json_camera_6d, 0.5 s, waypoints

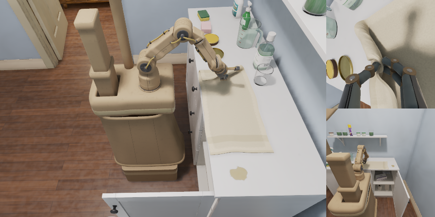R 332 -186 1199, 45 9 89, -4 100 -9, 3, tips 0 -8 121, 10 9 122, -10 8 122. Camera 1749, -4 -61 -79
{"arm": {"position": [0.332, -0.186, 1.199], "rotation": [0.891, -0.007, -0.455, -0.036, 0.996, -0.086], "gripper": 0.003, "thumb": [0.000, -0.008, 0.121], "index": [0.010, 0.009, 0.122], "middle": [-0.010, 0.008, 0.122]}}

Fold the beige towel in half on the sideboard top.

{"arm": {"position": [0.332, -0.174, 1.192], "rotation": [0.891, -0.006, -0.455, -0.037, 0.996, -0.086], "gripper": 0.000, "thumb": [0.000, 0.000, 0.117], "index": [0.010, 0.002, 0.119], "middle": [-0.010, 0.003, 0.119]}}
